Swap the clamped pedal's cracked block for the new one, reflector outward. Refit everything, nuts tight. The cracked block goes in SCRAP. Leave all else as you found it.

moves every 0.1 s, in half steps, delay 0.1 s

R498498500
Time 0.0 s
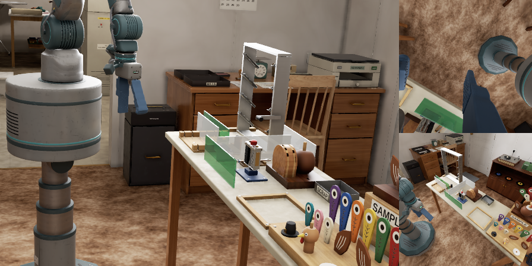C515 R447595660500600500436500577090e408459710

B500497500
B500491500
R500498500 B500482500
B500472500
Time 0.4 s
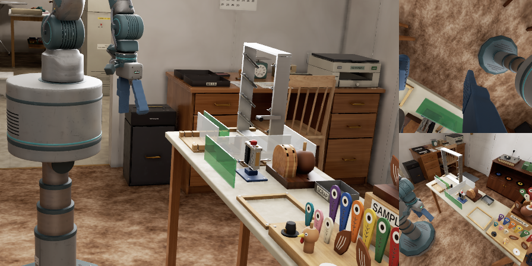C515 R448595658500600500436500577090e409459708

B501463500
B501455500
B501449500
B500443500
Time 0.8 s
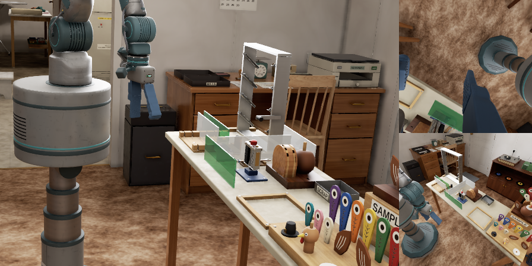C515 R459595645500600500436500577090e419460697

B500438499
B501435499
B501434500
B501433500
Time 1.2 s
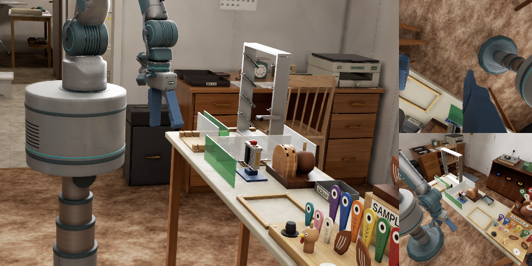C515 R477595624500600500436500577090e436460677

B501434500
B501437500
B501440500
B501445500
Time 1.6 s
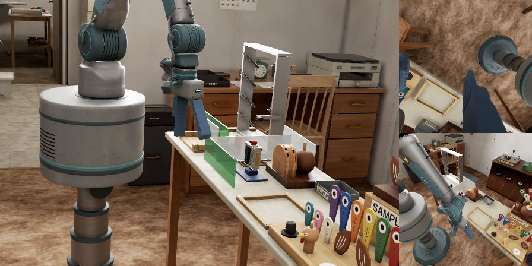C515 R493595605500600500436500577090e454459655

B500451500
B500459500
B500467499
B501475499
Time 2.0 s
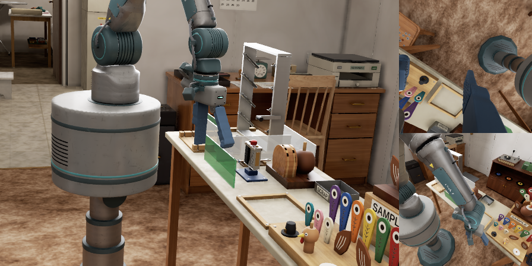C515 R508595587500600500436500577090e468459639

B500484500
hold
hold
hold
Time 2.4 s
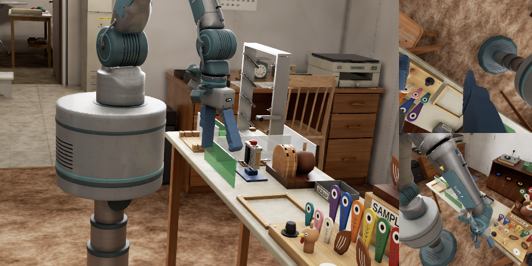C515 R511595583500600500436500577090e472459633

hold
hold
R498502500
R496514503e502518498
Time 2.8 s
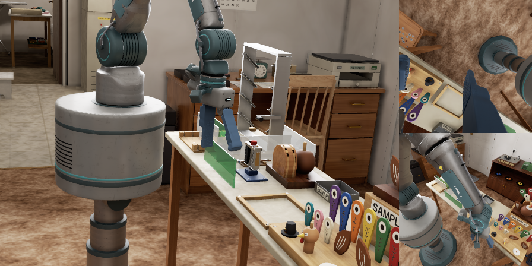C515 R511595583500600500436500577090e472459633

R498530502e502534500
R498544502e504546497
R498550500e505548493
R498548500e505546493
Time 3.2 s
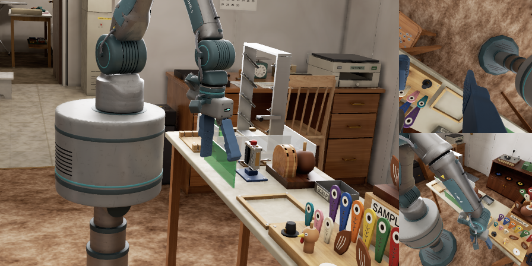C515 R511603583500600500436500577090e473465633

R498540500e502542498
R498534502e500540500
R498532502e500540500
R498526500e497536505
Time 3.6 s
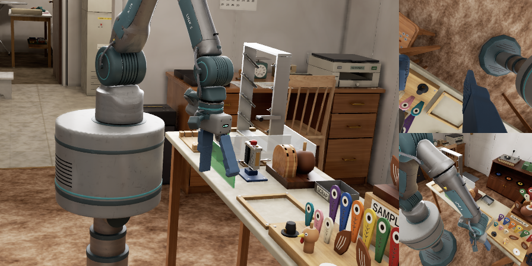C515 R511611583500600500436500577090e473475632

Re497522505
hold
hold
R498500502
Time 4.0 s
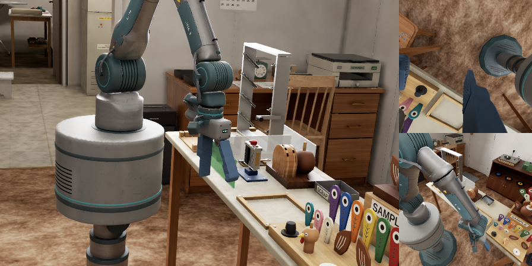C515 R511615583500600500436500577090e472479633

hold
R499498504500500500460
R502498512500504500460
R508498527500512500460
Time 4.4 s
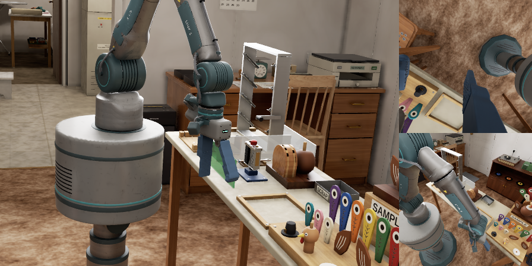C515 R511615584500600500437500577090e472479633

R517500552500522500460
R523500575502530500472
R529500590502536502500
R532500598502540502500
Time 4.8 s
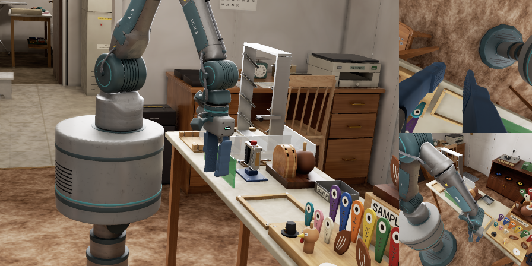C515 R515615596500600501452499588038e474478638

R533500603502542500500
R533500603504542499500
R533498603504542499500
R535500601504542499500
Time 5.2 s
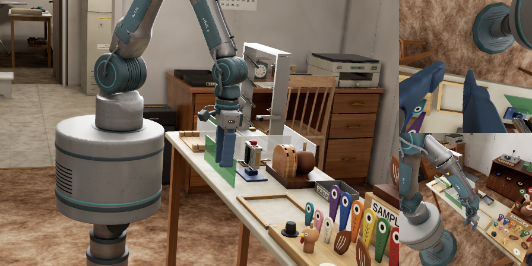C515 R522616615499600501477498597038e477475648

R535500601504542499500
R533500603504542499500
R533500603504544497500
R533500601504544497500
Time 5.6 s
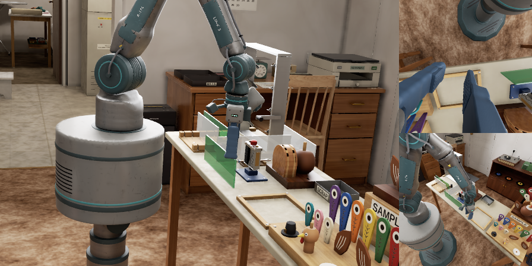C515 R530616637499600503509497600038e480474658

R535500601505542497500
R535500603505542497500
R535500603504542497500
R535498603504542497500
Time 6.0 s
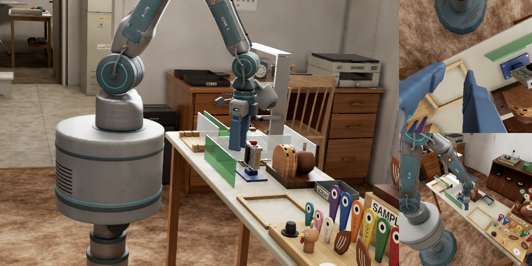C515 R539617662502600505544495590038e483474667

R535498601504542497500
R535500601504542497500
R535500603504542497500
R537500603504542497500
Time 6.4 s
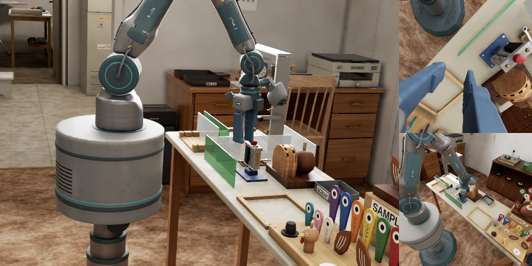C515 R547617684505600504570494572038e487476676

R537500601503542495500
R537500601503542495500
R534500595504538497500
R529500584504534497500
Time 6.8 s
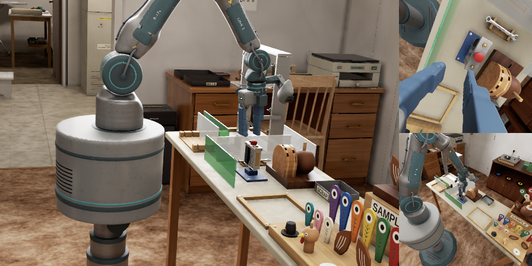C515 R555617706508600503588491546038e491479687

R520498559502526498500
R509496535502516498500
R503498516
hold
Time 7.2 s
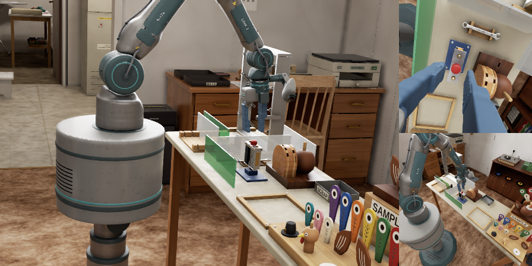C515 R559617717509600503594490531038e494482694

hold
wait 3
R496496499
R496494499
hold
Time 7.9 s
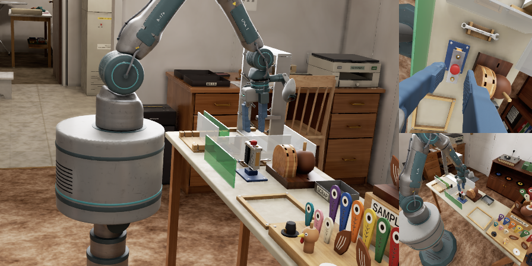C515 R559618717510599503594490531038e494482694

hold
hold
R498508498
R495520495
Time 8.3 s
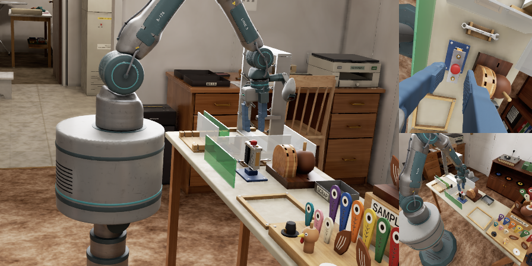C515 R559617717510599503594490531038e493482694

R494538493500498500500
R494548493
R493542495
R491524498
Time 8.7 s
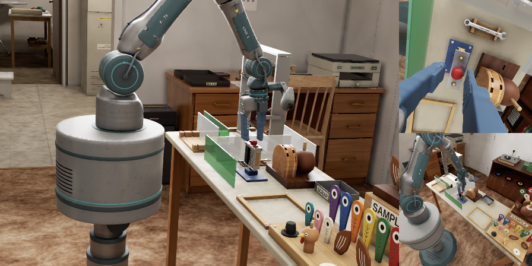C515 R559626716510599503594490532038e498485695

R493508497
hold
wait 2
R496498501500500500462
hold
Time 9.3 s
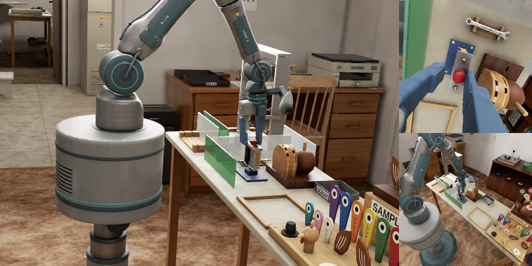C515 R558629716510599503594490532038e500487695

hold
hold
hold
hold
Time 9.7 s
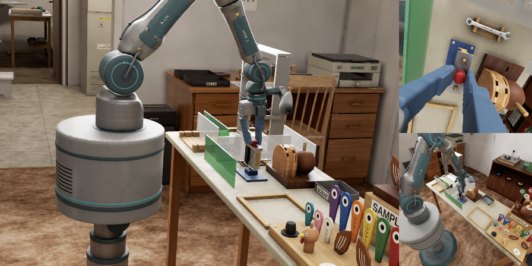C515 R558629716510599503594490532021e500487696

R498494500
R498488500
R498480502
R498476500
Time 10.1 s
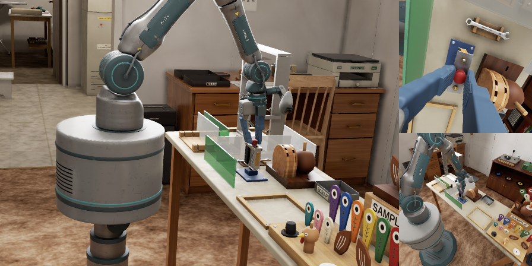C515 R558628716510599503594490532020e499486695

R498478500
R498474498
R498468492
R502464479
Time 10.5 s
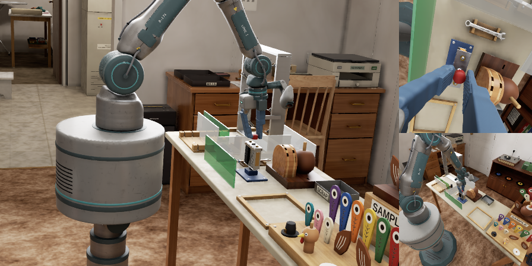C515 R558623716510599503594490532022e497484694

R508480458
R515506436
R516526429
R514532438
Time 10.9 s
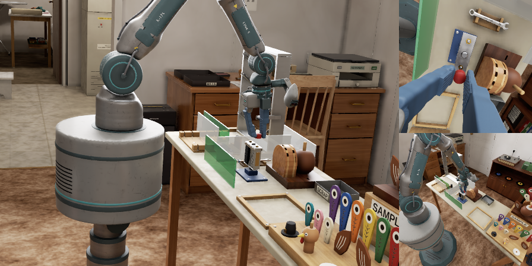C515 R560620707510599504594490532021e496482689

R511540445
R511554443
R514566438
R514572436500502498500
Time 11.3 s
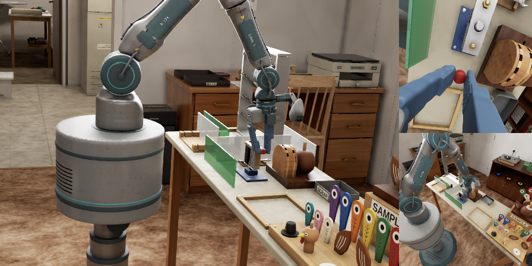C515 R564632692509600504594490532020e504487684

R512576440
R510580449
R507576462
R502562481
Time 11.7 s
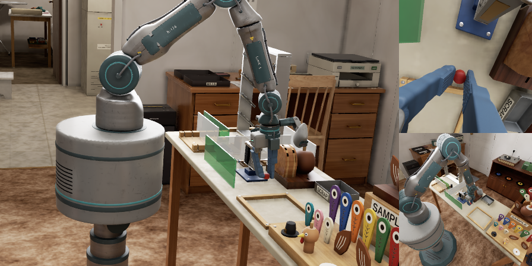C515 R567650680510599504594490531020e516499677

R497542495
R496524501
R498510500
R498502500
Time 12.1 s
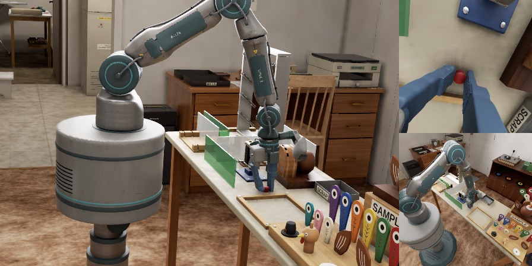C515 R567658679510599503594489531020e523506676

hold
hold
R498498500500500500513
hold
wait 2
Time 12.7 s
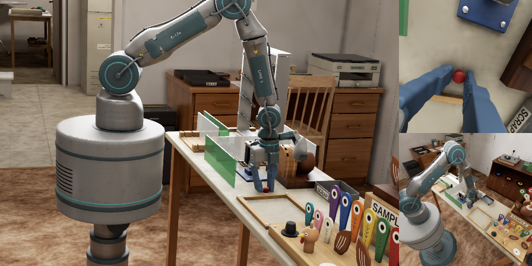C515 R567658679510599503594489531024e523507676

hold
hold
R498490500
R502478500
R501456504
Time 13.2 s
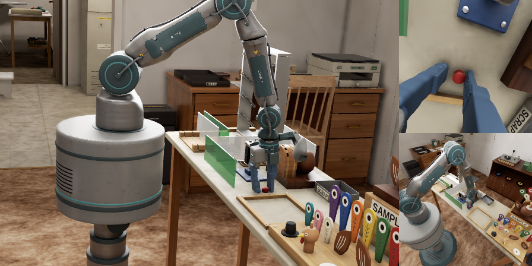C515 R567658679510599503594490531033e523507676

R496432511
R491416526498500502500
R485414546497502507500
R480416561497502507500
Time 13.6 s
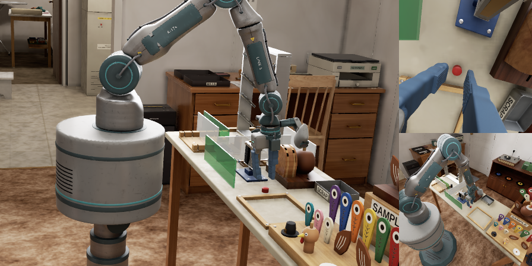C515 R567645681510599503594490531033e515498678

R479418568499502506500
R480426563499502506500
R483438557499500506500
R482452553499500506500
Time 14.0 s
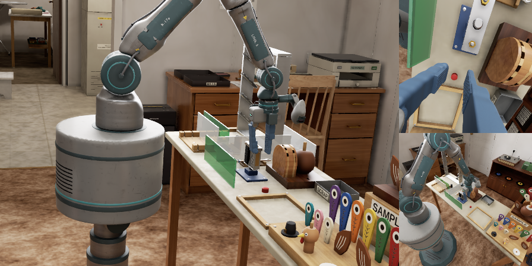C515 R563628695505600501595495530033e504487685

R482464553499502506500
R483488546
R488518533499500504500
R493534518
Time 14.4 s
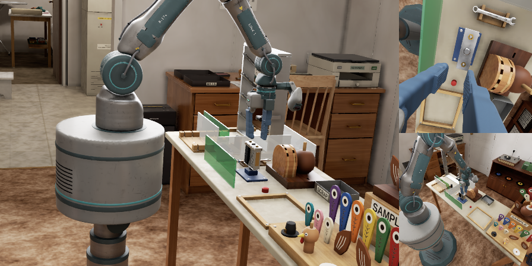C515 R560621706501600500596499529033e499485690

R497534507
R496520501
R496506499
hold
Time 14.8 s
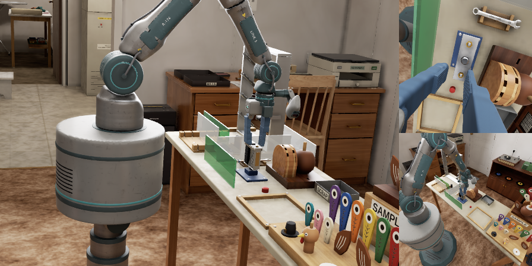C515 R559628708499600499596501529033e503488693

hold
R489498498500500500483
R483500495
R487500495500496498500
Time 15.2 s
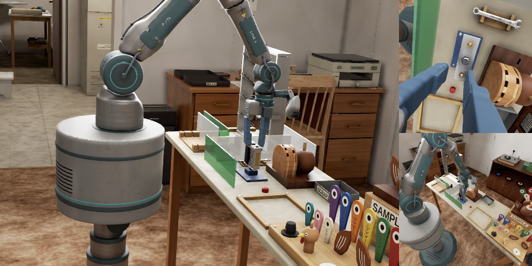C515 R559628708500600500596500529033e503488692

R487500495500488500500
R487498495500472502500
R487498495498456502500
R487498495498432502500
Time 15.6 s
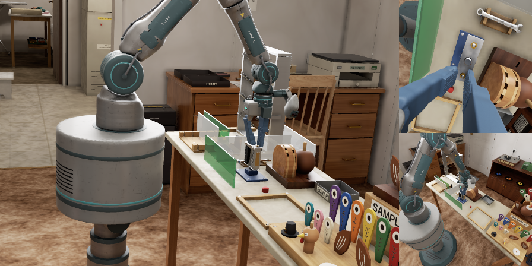C515 R559628708501600501592498539016e502487692

R487498495499412504500
R489498494499402504500
R489500494498402502500
R489500494498402502500
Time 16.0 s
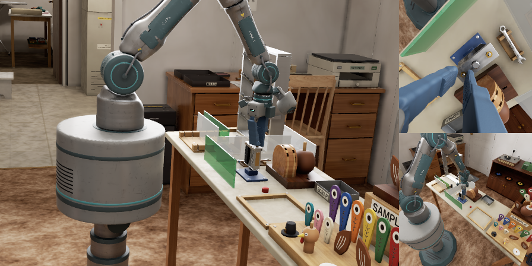C515 R559628708501600501562499578016e502487692

R488500492496400503500
R492500491496400503500
R494500489498404502500
R496500489498416502500
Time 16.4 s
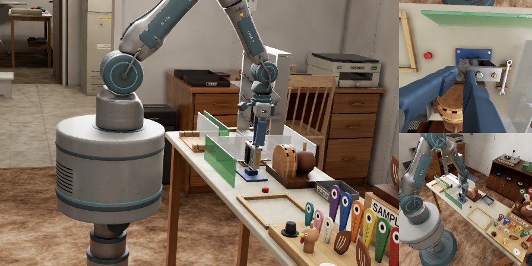C515 R558628709501600500484500599016e502487692

R498500490498434502500
R495500495498462500500
R492498502
R492492502
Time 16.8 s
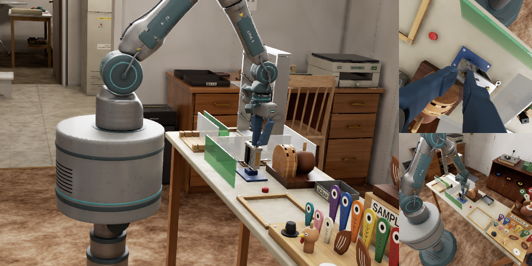C515 R557628709500600501442499581016e502487692

R496484503498504500500
R497484507498526500500
R497488513498550500500
R496494519500574500500
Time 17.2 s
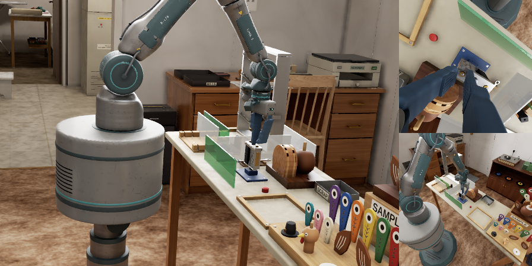C515 R556626709500600500447500585016e500486693

R494496522500590500500
R493498524500596500500
R495498524500598498500
R495498524500598498500
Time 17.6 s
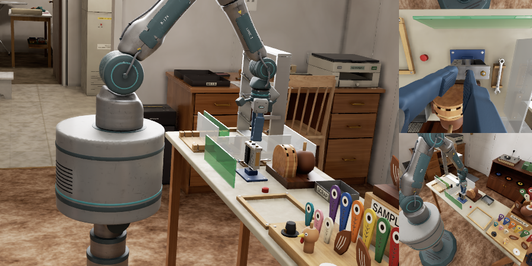C515 R556626714500600500506500600016e500487695

R493496524500596500500
R493498524500596500500
R494498522500596498500
R496498519500582498500
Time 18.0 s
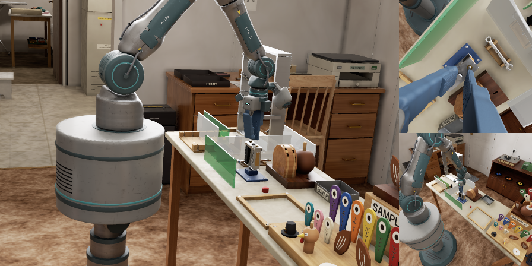C515 R555626719500600500571500570016e500487698

R497498515500564500500
R498506509500536500500
R496514503500512500500
R489512496
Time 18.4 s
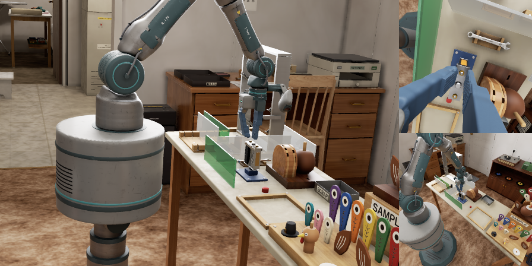C515 R555626722500600500596500530016e500488700

R483504495
R485498497500496498500
R485498495500488500500
R485498495498472502500
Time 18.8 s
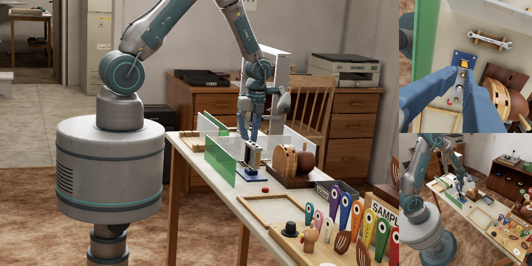C515 R554628722501600500595499530016e500488700

R485498495499454504500
R487498495499430504500
R487498495498412502500
R487498495498402502500
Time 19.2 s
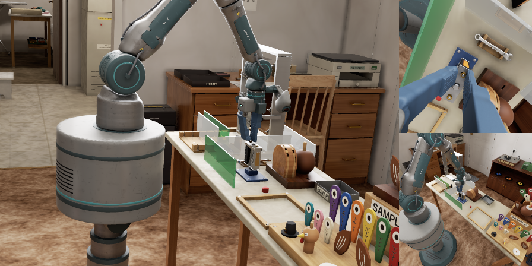C515 R554628722501600500585499553016e500488700

R487498495499400504500
R486498493497400505500
R484498491496400503500
R484498491497400505500
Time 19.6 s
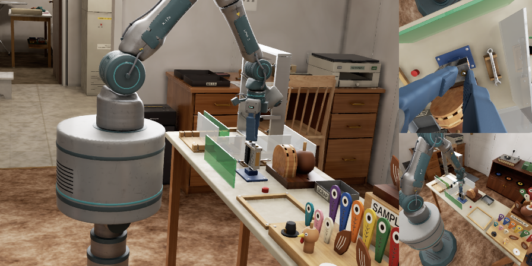C515 R554628723502600501521499598016e500488700

R487500488497404505500
R491500487497416505500
R493500487498434502500
R493500493498462502500
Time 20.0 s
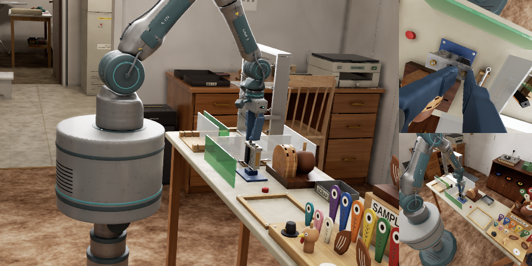C515 R553628723501600501454500589016e499487700

R492500500
R502500508496496501500
R513498516
R513498512
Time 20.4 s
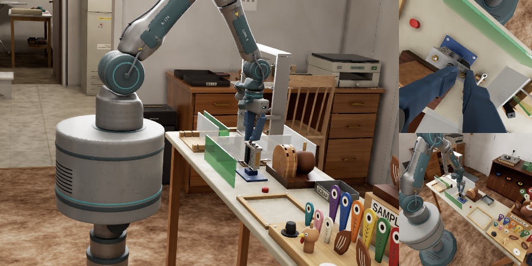C515 R552628723500600501440500580016e500488701

hold
hold
hold
R499498494
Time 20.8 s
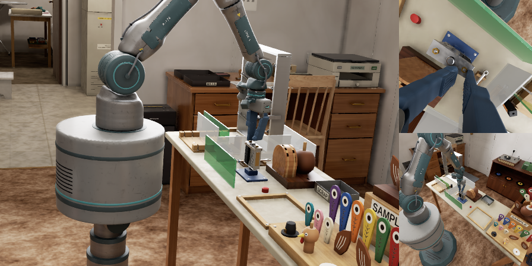C515 R554629725500600500440500580016e500489701

R500498488
R491496484
R479496476
R469496470
